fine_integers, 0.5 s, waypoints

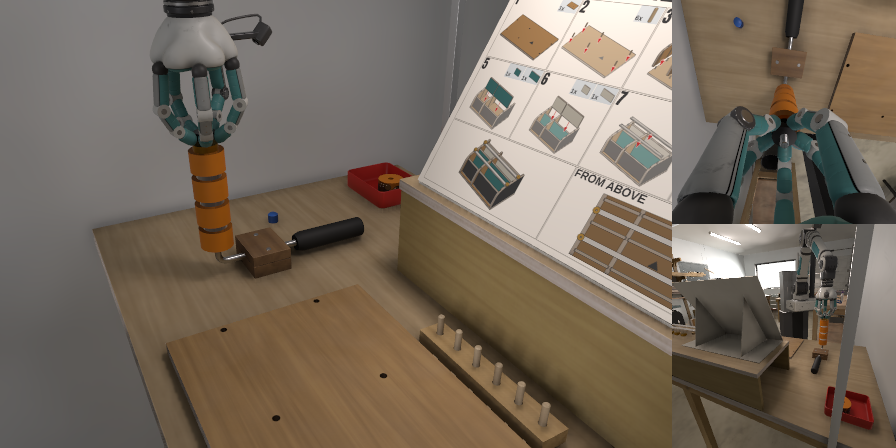R 563 -113 221, 0 0 -100, -100 1 0, 23, tips 0 -20 145, 19 -7 145, 12 16 145, -10 15 145, -18 -6 145. Base. Camera -80 -498 455, 85 27 -45, 30 -96 0
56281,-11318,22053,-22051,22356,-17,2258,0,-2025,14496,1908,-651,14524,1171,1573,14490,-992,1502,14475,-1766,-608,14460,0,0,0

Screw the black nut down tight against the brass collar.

56340,-11365,22208,-22187,22258,0,2221,0,-2112,14471,1945,-659,14539,1202,1575,14469,-1004,1556,14482,-1819,-608,14404,6,-1,0
